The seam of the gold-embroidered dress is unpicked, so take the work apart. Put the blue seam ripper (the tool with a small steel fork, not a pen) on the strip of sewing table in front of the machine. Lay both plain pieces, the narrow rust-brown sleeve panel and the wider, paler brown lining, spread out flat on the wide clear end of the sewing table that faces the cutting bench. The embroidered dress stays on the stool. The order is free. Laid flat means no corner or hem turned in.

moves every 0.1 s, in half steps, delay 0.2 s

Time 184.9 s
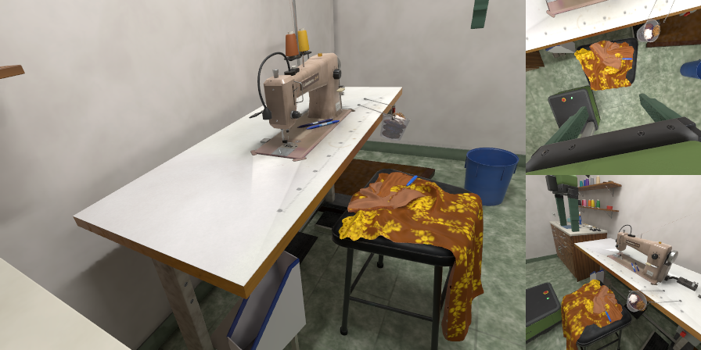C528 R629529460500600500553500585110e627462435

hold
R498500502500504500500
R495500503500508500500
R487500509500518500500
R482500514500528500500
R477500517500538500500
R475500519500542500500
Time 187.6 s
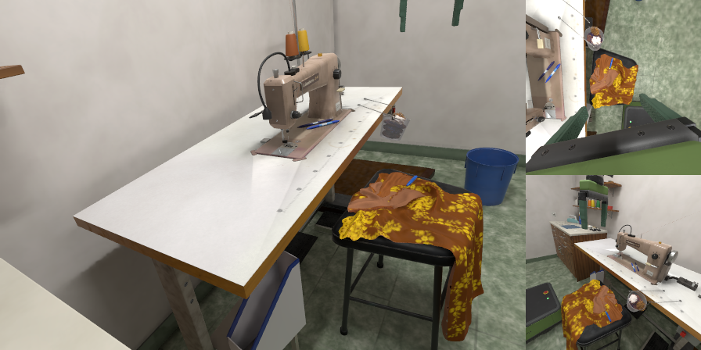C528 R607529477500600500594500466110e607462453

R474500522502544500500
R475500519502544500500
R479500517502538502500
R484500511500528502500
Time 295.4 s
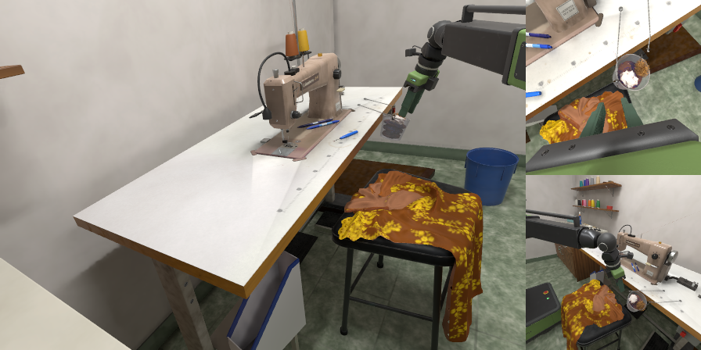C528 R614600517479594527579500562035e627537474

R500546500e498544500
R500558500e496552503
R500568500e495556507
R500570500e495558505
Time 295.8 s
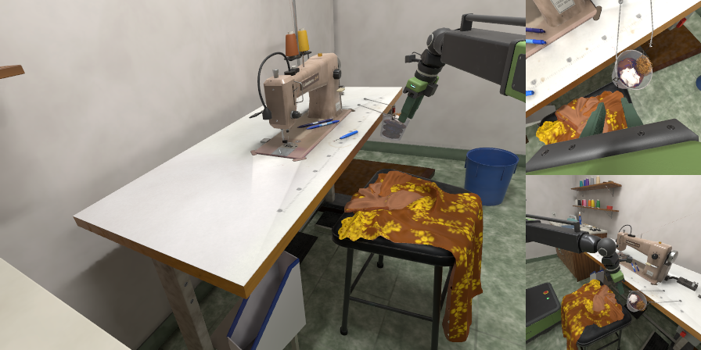C528 R614606517479594527579500562035e627542474

R500568500e497558505
R500570500e496556503
R500568500e498556502
R500568500e498556500
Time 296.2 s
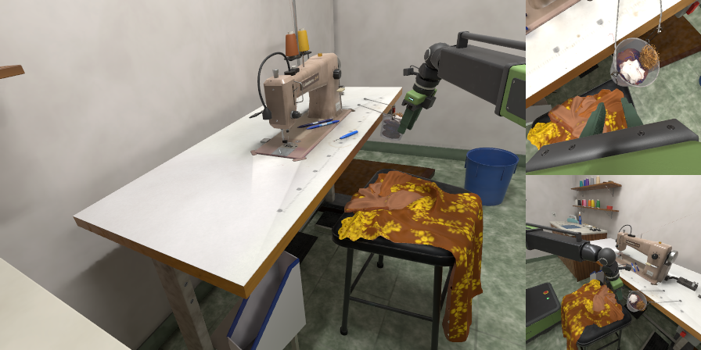C528 R615617517480594526579500562035e626554475

R500566500e500556500
R500568500e498556502
R500568500e498556502
R500568500e498556500
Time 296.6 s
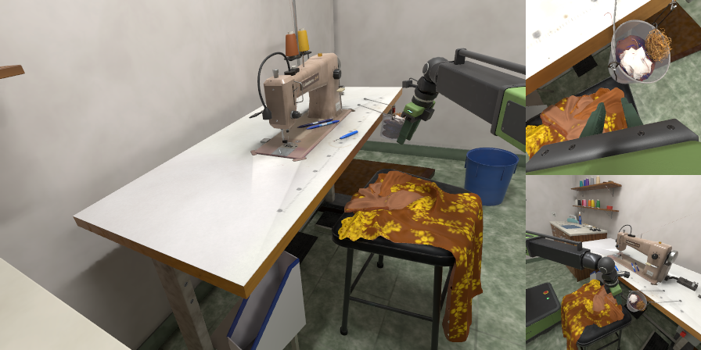C528 R615627517480594526579500562035e626564475

R500568500e498556500
R500568500e498556502
R500568500e498556500
R500568500e498556500
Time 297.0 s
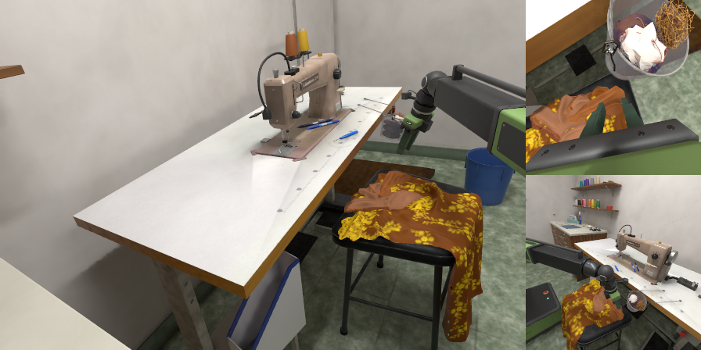C528 R615637517480595526579500562035e626574475

R500566500e500556500
R500566500e500556500
R500562500e502556498
R500552500e503556493
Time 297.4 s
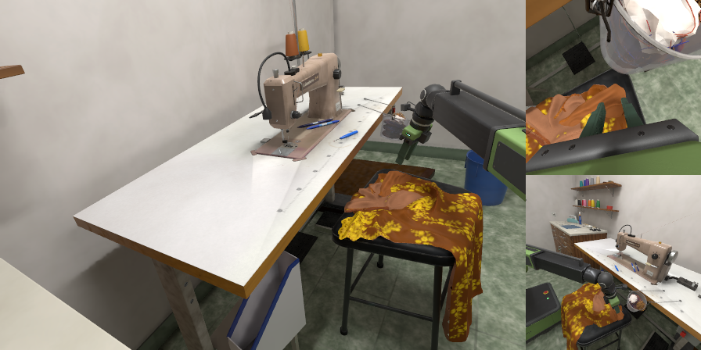C528 R615647517480594526579500562035e626584475

R500540500e503542495
R500524500e502524498
hold
hold
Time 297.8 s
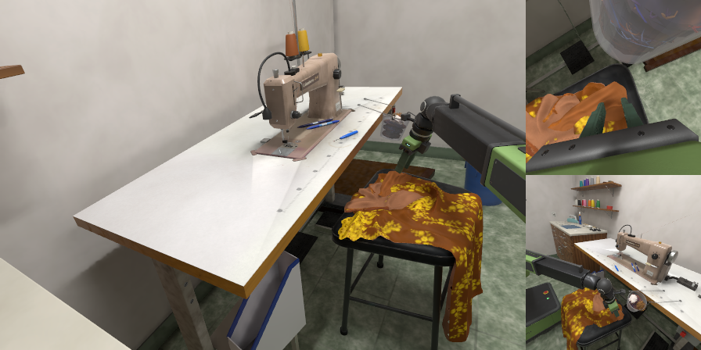C528 R614655517479594527579500562035e627592474

hold
R489504508493500495500
R481510516488500490500
R479510517
hold
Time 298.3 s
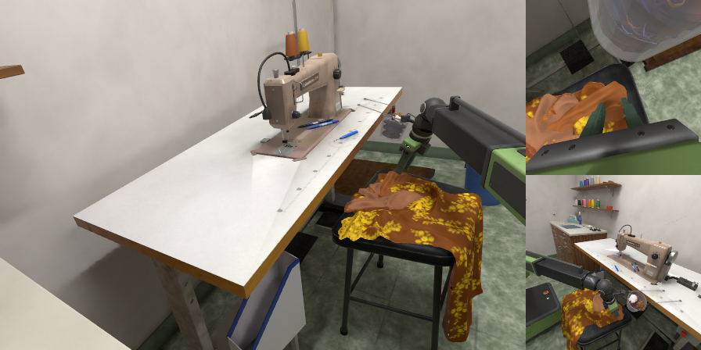C528 R614655517479594526579500562035e626592475

hold
hold
hold
R500504502
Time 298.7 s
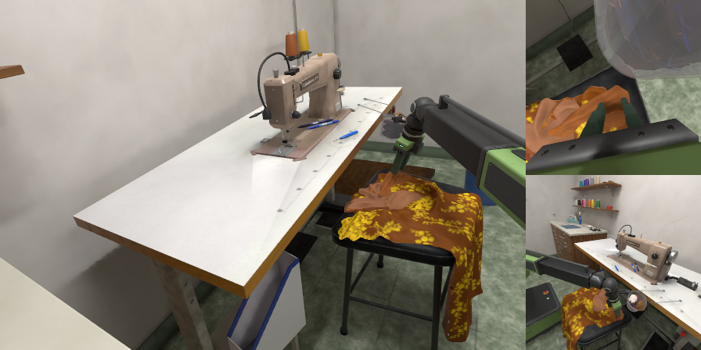C528 R612657519483596522579500562035e622592480

R500514502e498512502
R500524500e498522502
R500524500e498524500
R500516500
hold
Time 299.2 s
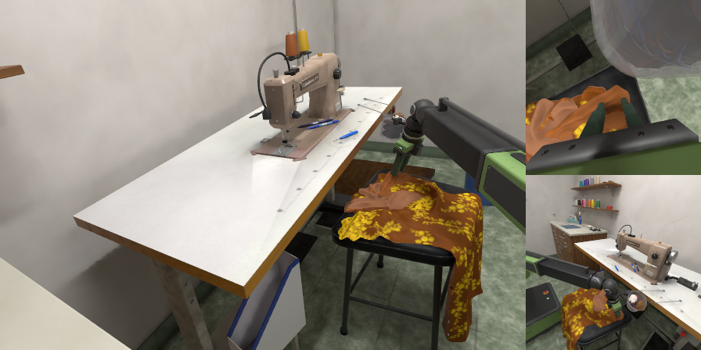C528 R612660519483596522579500562035e622595480

hold
hold
hold
R500502500
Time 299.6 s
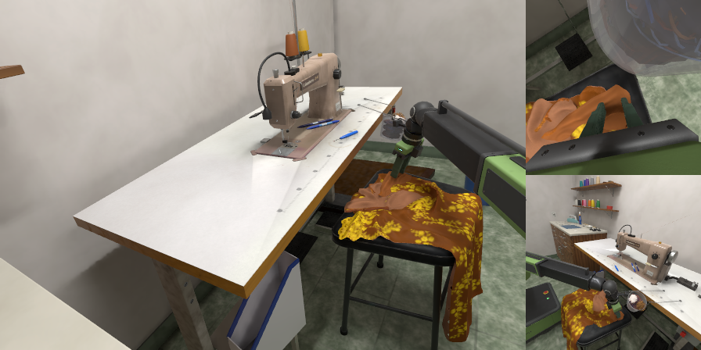C528 R612660519483596522579500562035e622596480

R500506500
R500508500
R500508500
R500510500500500498497
